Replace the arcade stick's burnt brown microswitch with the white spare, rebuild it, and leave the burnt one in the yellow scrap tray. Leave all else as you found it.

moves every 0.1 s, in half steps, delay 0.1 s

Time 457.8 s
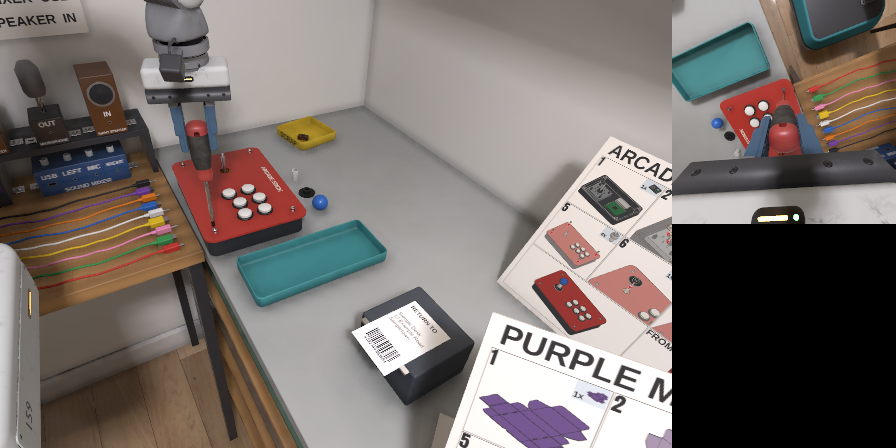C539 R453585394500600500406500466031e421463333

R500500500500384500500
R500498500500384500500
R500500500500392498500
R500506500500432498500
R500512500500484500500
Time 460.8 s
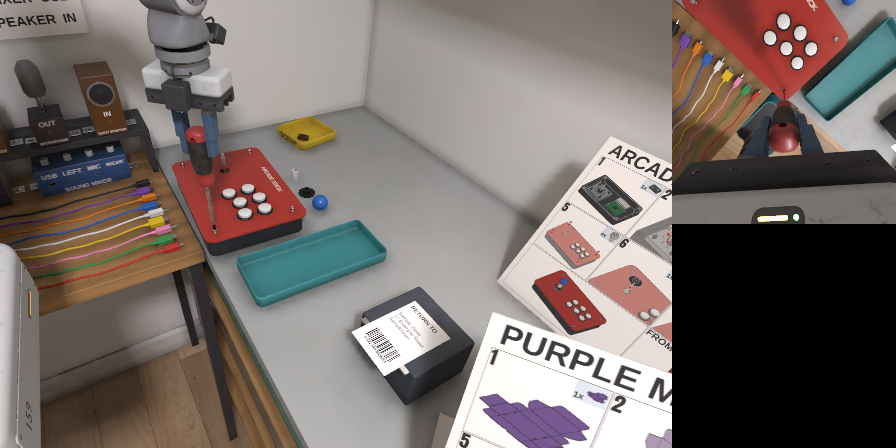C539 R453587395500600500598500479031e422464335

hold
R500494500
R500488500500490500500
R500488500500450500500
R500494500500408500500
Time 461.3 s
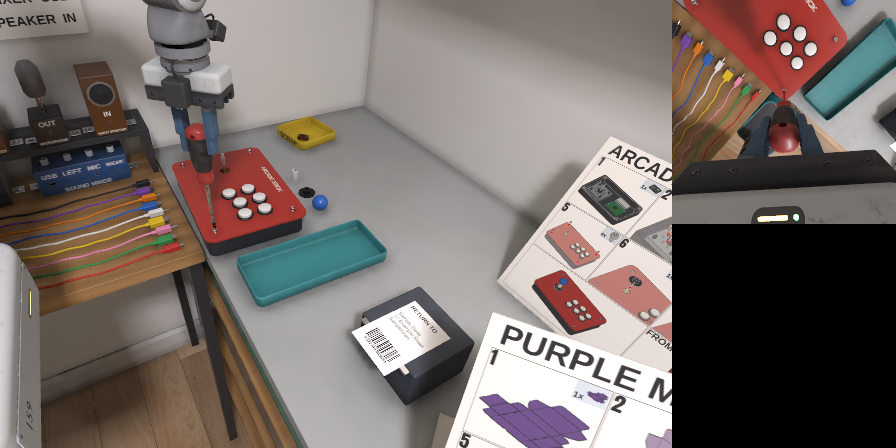C539 R453586395500600500599500485031e422463334

R500498500500388500500
R500500500500384500500
R498500500500384500500
R498500500500384498500
R498498500500384498500
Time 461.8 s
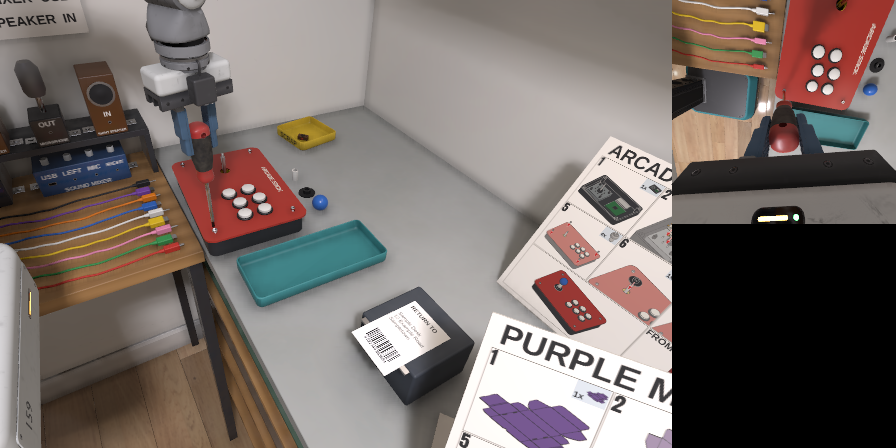C539 R453585395500600500571500570031e422463334

R500498500500384500500
R500500500498384500500
R500500498498384500500
R500498500500384500500
R500498500500386500500
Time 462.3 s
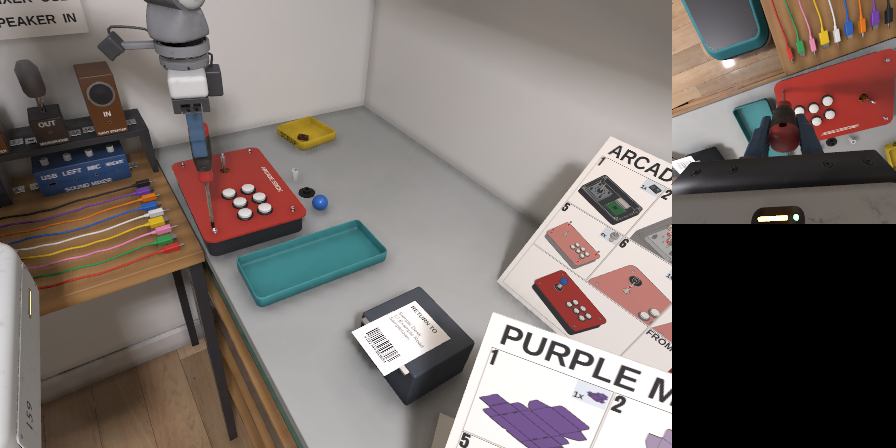C539 R453585395500600499471500596031e421463334

R500500500500384498500
R500500498500384498500
R500498498500384500500
R500498498500384500500
R500500500500384498500
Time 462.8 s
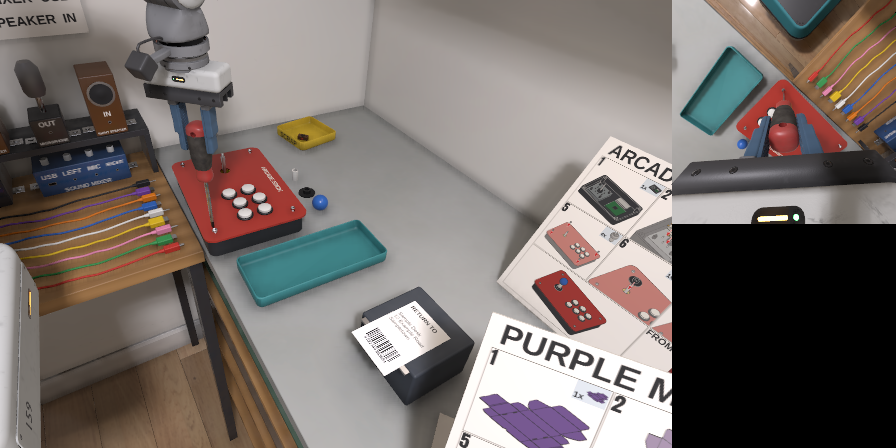C539 R453585394500600500400500509031e421463333

R500500500500384498500
R500500500500384498500
R500500500500384500500
R500500500498384500500
R500500500500392498500
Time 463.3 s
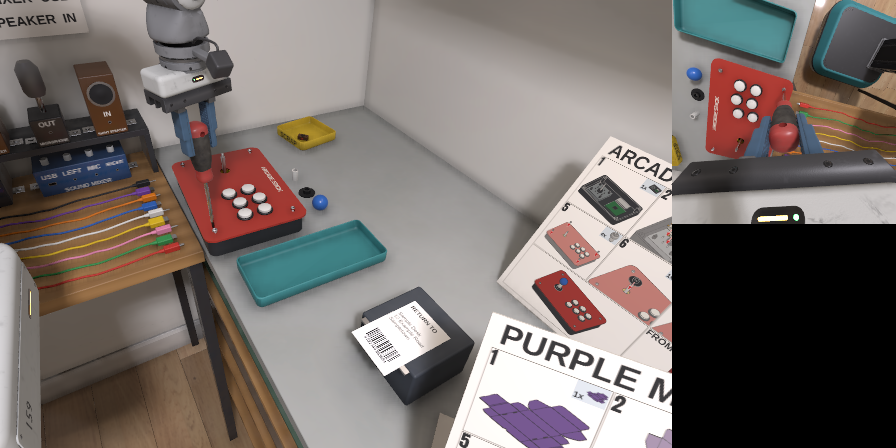C539 R453585394500600500446500416031e421463334

R500506500500432498500
R500510500500484500500
R500508500500544500500
R500504498500590502500
R500502498500612502500
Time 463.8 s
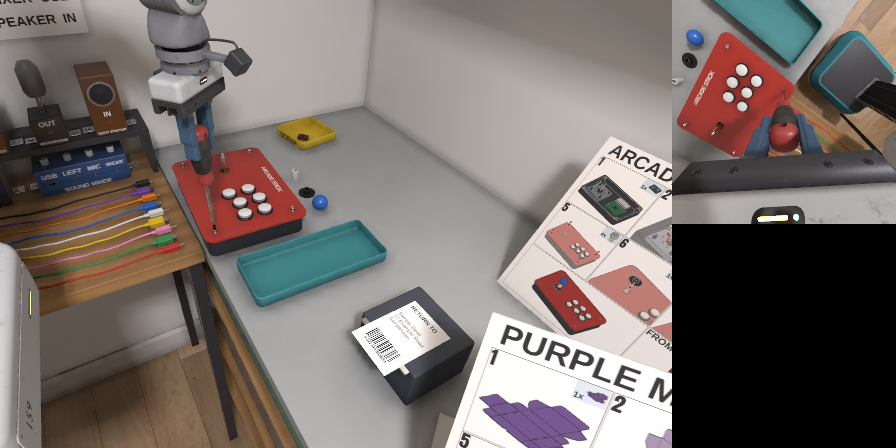C539 R453587395500600500461500408031e422464335

R500502498500616502500
R498502500500616502500
R498502500500616502500
R498502500500616502500
R498502500500616502500
